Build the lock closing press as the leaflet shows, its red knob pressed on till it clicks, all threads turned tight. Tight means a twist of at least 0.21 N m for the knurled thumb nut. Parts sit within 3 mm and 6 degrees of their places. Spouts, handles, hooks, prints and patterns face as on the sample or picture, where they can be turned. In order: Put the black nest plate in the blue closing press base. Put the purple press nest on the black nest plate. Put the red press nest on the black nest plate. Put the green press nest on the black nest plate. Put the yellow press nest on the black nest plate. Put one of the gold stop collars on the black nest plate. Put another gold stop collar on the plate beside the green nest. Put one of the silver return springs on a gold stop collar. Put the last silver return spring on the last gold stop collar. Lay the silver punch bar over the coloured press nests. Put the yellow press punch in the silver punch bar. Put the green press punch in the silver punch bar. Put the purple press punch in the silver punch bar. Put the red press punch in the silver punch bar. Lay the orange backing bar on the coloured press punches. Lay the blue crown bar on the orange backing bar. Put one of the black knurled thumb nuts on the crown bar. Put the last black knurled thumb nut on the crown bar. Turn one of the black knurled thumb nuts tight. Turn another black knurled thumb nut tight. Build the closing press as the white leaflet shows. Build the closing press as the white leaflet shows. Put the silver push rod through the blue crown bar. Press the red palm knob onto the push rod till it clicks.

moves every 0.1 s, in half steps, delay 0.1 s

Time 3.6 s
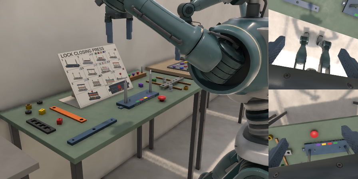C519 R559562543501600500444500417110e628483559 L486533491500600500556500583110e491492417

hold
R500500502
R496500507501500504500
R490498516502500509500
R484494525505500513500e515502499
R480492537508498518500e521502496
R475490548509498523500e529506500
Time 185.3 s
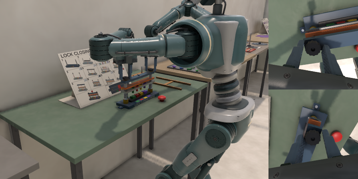C519 R523590589501600501600499494037e579505629 L488589548500600500584500554037e470537475

R500500500500402500500 L500500500500394500500
R500500500500402500500 L500500500500394500500
R500502502500402500500 L500500500500394500500
R500500500500402500500 L500500500500394500500
R500500500500402500500e501510504 L500500500500394500500
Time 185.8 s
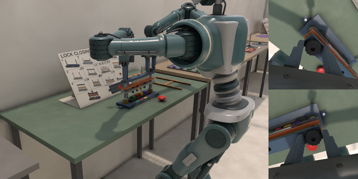C519 R523590589501600501564499577037e579510632 L488589548500600499499501600037e470537475

R500500500500402500500 L500500500502394500500
R500500500500402500500 L500500500502394500500
R500500500500402500500e501510504 L500500500500394500500e500494500
R500500500500402500500 L500500500500394500500
R500498500500402500500 L500500500500396500500
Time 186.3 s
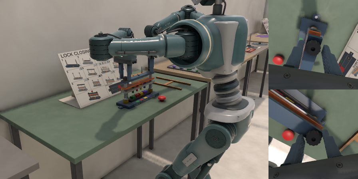C519 R523590589500600501475499597037e580513633 L488589548500600500414500552037e470537475

R500500500498402500500 L500500500500396500500
R500500500500402500500 L500500500500394500500
R500500502500402500500 L502500500500394500500
R500500500500402500500e500508502 L500500500500394500500e500496500
R500500500500402500500 L500500500500394500500
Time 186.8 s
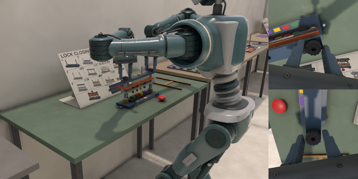C519 R523590589501600500407500537037e580518635 L489589548500600500411500455037e470537475

R500500500500402500500 L500500500500394500500
R500500500500402500500 L500502500500394500500
R500500500500402500500e502506502 L500500500500394500500
R500500500500402500500 L500500500500394502500
R500500500500402500500 L500500500500394502500e500494502
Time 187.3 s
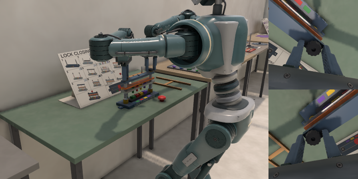C519 R523590589500600501415501447037e580520636 L488589548500600500491500400037e470537474

R500500500500402500500 L500500500500396500500
R500500500500402500500 L500500500500394500500
R500500500500410500500 L500500500500402500500
R502500502500444500500 L500500500500440500500
R500500500500480500500 L500500500500478500500
